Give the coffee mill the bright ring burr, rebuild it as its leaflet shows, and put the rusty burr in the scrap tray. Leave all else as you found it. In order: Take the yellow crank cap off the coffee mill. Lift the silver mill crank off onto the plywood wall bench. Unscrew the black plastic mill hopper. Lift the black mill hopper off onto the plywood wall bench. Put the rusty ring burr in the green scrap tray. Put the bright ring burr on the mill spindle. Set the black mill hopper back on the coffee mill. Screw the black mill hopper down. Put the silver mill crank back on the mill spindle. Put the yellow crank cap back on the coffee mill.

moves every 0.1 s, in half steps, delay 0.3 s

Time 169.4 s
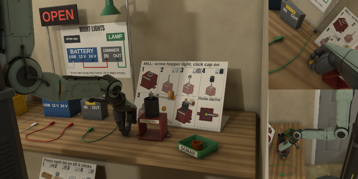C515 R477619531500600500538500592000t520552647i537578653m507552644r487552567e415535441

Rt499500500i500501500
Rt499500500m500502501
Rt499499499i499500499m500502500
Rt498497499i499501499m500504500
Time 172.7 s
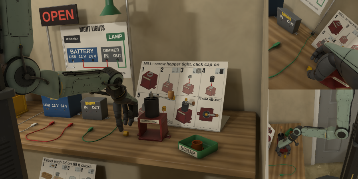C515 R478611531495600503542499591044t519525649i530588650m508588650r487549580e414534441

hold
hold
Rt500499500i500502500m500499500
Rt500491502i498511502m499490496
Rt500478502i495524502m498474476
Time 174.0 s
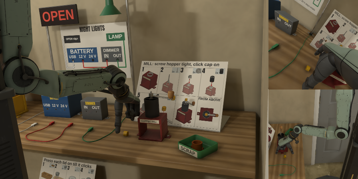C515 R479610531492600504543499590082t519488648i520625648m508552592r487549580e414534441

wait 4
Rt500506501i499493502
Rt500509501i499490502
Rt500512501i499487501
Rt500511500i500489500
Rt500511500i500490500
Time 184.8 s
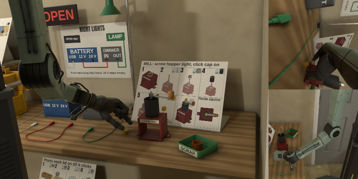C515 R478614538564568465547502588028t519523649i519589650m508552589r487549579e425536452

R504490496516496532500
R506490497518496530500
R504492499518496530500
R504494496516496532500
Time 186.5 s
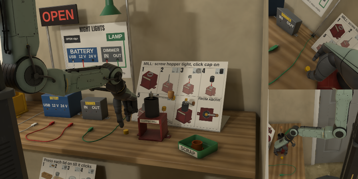C515 R478610538500600499538501592028t519523649i519589650m508552589r487549580e418535443

Rt500499500i500501500m500500501
Rt500492502i501510502m499501512
Rt500479502i504522502m498517541
Rt500470499i508529499m498543555
Rt500473497i507522498m499567545
Ri507515497m502550520
Rm502530502
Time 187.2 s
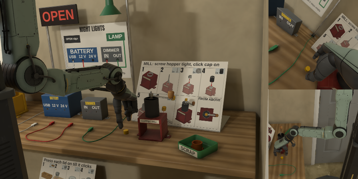C515 R478610538500600499538501592066t519504651i523611652m506567630r487549580e418535443

Rm502514499
hold
hold
Rm500501500
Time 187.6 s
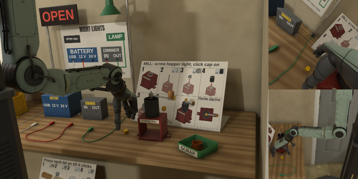C515 R478610538500600499538501592115t519488648i530625649m508619649r487549580e418535443

Rt500508501i500496501m500495500
Rt500511501i500493501m500492500
Rt500513501i500491501m500489501
Rt500511500i501490500m500489500
Rt500511500i501490500m500489500
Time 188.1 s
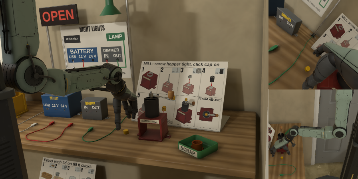C515 R478610538500600499538501592112t519492648i530623650m508623650r487549580e418535443

Rt500511500i500490500m500489500
Rt500511500i500490500m500489500
Rt500511500i500490500m500489500
Rt500510500i500490500m500489500
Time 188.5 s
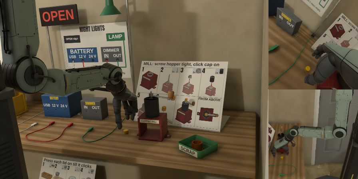C515 R478610538500600499538501592080t519508649i531608650m508608650r487549580e418535443

Rt500509500i500490500m500489500
Rt500508500i500489500m500489500
Rt500508500i500489500m500495500
Rt500502500i500494500m500495500
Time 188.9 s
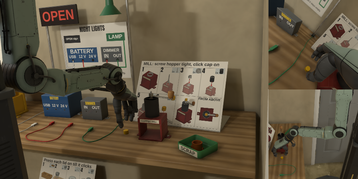C515 R478610538500600499538501592054t519521649i531596650m508593650r487549580e418535443

Rt500503500i500495500m500496500
Ri500497499m500497499
Rt501507499i500495499m500496499r500500498
R500508500t501500500i500499500m501500500r500500501
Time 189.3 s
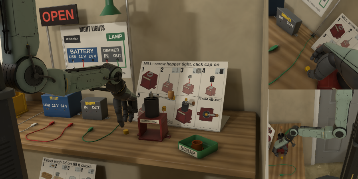C515 R478610538500600499538501592040t519527649i531585650m508586650r487549580e418535443

R500524497t500499500i500501500m500500501r500500501
R502534496r500500501
R501532499503500500500i500501500
R500528500
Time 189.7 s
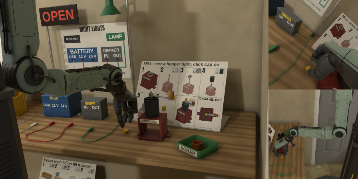C515 R478611538500600499538501592034t520530648i531582650m508583649r487548579e418535444

R499524499500500500500
R499518499
hold
hold
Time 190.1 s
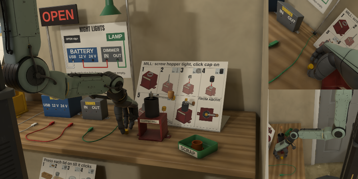C515 R478619538500600500538500592036t520528649i531584650m508584650r487549580e419535445

hold
Rt500504500i500497500m500496500
Rt500505500i500495500m500494500
Rt500505500i500495500
Rt500504500i500495500m500494500
Rt500504500i500495500m500494500
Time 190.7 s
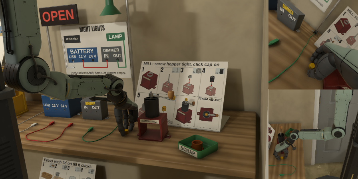C515 R478620538500600500538500592033t520530649i531582650m508582650r487549580e420535445

Rt500504500i500495500m500494500
Rt500504500i500495500m500494500
Rt500504500i500495500m500494500
Rt499500500i500495500m500499499
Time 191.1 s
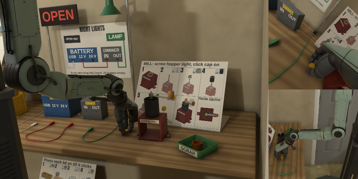C515 R478620538500600500538500592020t520535649i531576650m508574650r487549580e420535445

Ri500495500
Ri500494500
Rt500508498i499498499m500495499r500500499
Rt502514497i499497498m500493498r500500496
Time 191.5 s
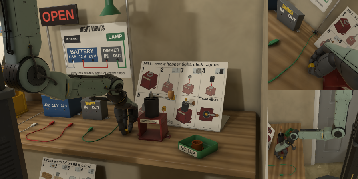C515 R478620538500600500538500592015t520536649i531570650m508571650r487549580e420535445

Ri499498498
R500490500t502513497i499496498r500500496
R503472500t500512497i499495498r500500497
R509450497r500500497
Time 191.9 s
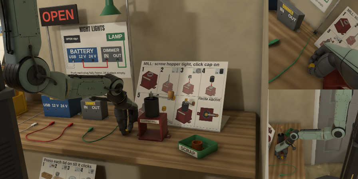C515 R478620538500600500538500592013t520537649i531569650m508570650r487549577e420535445

R517428492r500500497
R526416489i499494498m499493497r500501497
R533412488t500514496m499492497r500501497
R536412485t501515496i498493498r500501497
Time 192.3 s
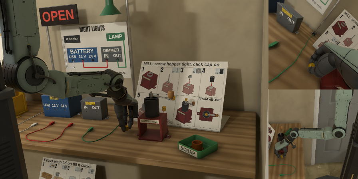C515 R480612537500600500538500592013t520538649i531569650m508570650r487549573e418535444

R537412487t501516495r500501497
R540412484m500492496
R544414483t500516495r500502499
R550422480
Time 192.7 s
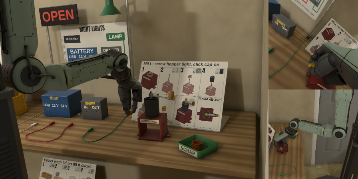C515 R486592534500600501538500592012t520538649i531569650m508570650r487550569e418535445

R559428478
R560444476
R559464478
R544486483
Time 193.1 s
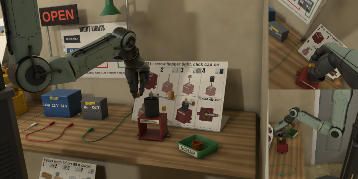C515 R495576531500600501538499592012t521539649i530570650m508570650r487552568e421535449

R523508492t499513496r500500499
R506516497t499515495i499492497m499491496
Rt499510497i499495498m500493497
Rt499511497
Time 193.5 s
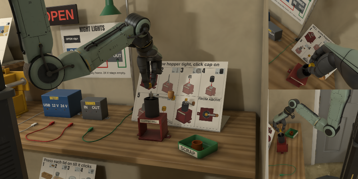C515 R507568526499600500538500592012t521539649i530570650m508570650r487552568e429536454

hold
hold
R501504501
R501506501
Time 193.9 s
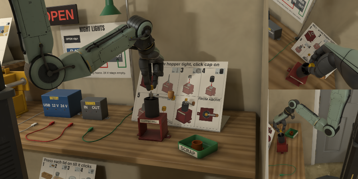C515 R508570526500600500538500592013t520538649i530569650m508570650r487552567e429536454

R500510500
R500512500
R500512500
R500508500
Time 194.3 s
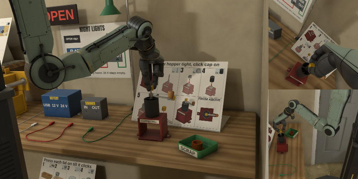C515 R508571526500600500538500592013t520538649i530569650m509570650r487552567e429536454

R500504500
hold
hold
R500502500t500514496i499495498m499492496r500500501
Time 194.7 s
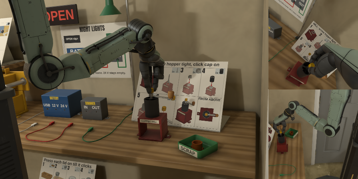C515 R508573526500600500538500592013t520538649i530569650m509570650r487552567e429536454

R500504500t501521493i499491497m499489495
R500506500t501522493m499488495
R500508500
R500512500t501523493i498491497m499488495
R500514500t501526491i497490496m499487493
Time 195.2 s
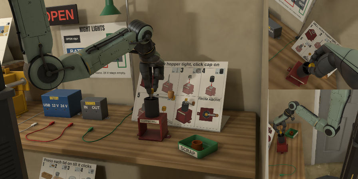C515 R508574526500600500538500592011t520538649i531569649m508569650r487552568e429536454

R500514500t502529490i497488496m499485493
R500514500t502530488i497487495r500500499
Rm499485493
hold
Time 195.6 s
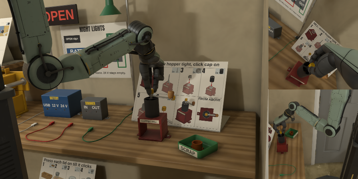C515 R508574526500600500538500592011t520539649i531568650m508569649r487552568e428535454

hold
R501506499
R501498499
R500494500
R500490500
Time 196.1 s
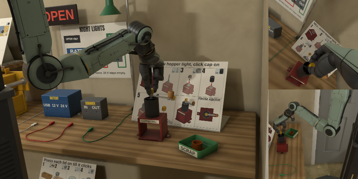C515 R508574526500600500538500592010t520539648i531568650m508569649r487552567e428536454

R501486499
R501488499
hold
R501496501t501529489
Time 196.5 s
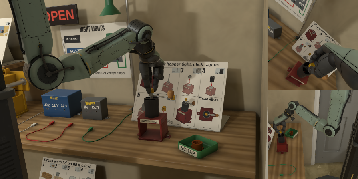C515 R508573526500600500538500592010t520539648i531568650m507569650r487552567e428536454

hold
hold
R500502500t500522492i498491496m500488494
R500508500t500508498i499497499m500496498
R500510500t500499500i500501500m500501500
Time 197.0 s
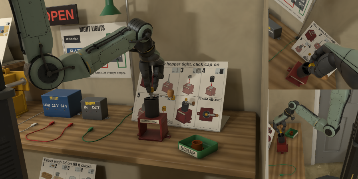C515 R508572526500600500538500592010t520539648i531568650m507569650r487552567e429536454

R500508500
Rm500501500
R500500500t500500499i500501500m500501500
R500484500t500498500i500503500m500503500
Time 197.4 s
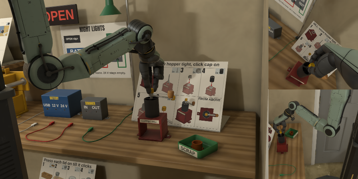C515 R508574526500600500538500592014t521537649i531570650m508570650r487552567e428536454

R500466497t499494500i500509500m500509500r500498504
R497456491t499491500i500511500m500512500r500497507
R492456480t499490500i500512500m500512500r500497508
R483456458t500490500i500511500m500510500r500499507
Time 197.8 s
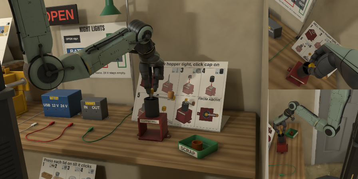C515 R508571526500600500538500592018t521535648i531572650m508573650r487552567e429536454

R472458438500500500500t500490500i500511500m500510500r500500506
R469462430t500490500i500510500m501510500r500500504
R471466434t500494500i500507500
R479474448
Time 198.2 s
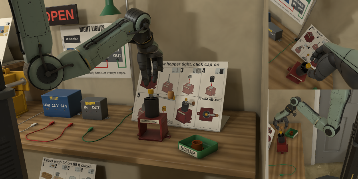C515 R505562519500600500538499592044t520524648i531587650m508587650r487548576e425536452

R487484466m500501500
R493494484
hold
R500500500
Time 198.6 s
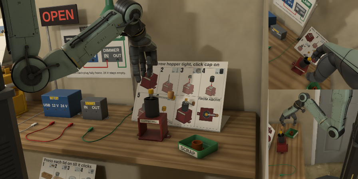C515 R500555506501600501539499592060t519516648i531595650m509596650r487548579e419535450

hold
hold
hold
hold
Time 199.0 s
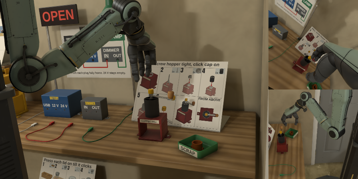C515 R499554505500600500538500592060t519516648i531595650m508596650r487548579e419535450

hold
hold
hold
hold
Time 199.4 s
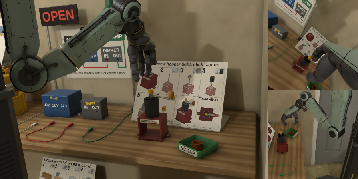C515 R499554505500600500538500592060t519516648i531595650m508596650r487548579e419535450

hold
hold
hold
hold
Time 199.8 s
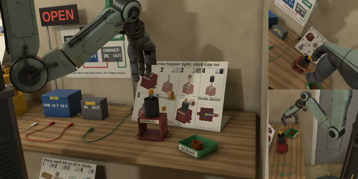C515 R499554505500600500538500592060t519516648i531595650m508596650r487548579e419535450

done
